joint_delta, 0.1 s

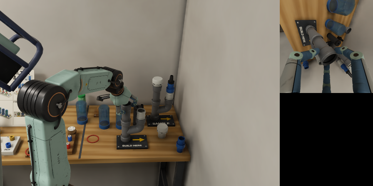R joints 9 -16 112 4 38 -4, 464 -61 218, 54 -7 -84, 83 -10 55, 45, tips 0 -29 146, 28 17 147, -25 16 146. Torso joints 85. Base. Camera -528 -415 896, 83 24 -50, 30 -95 4

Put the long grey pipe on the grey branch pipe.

R500500500499500500504t500497500i503501500m497501500 B500500500
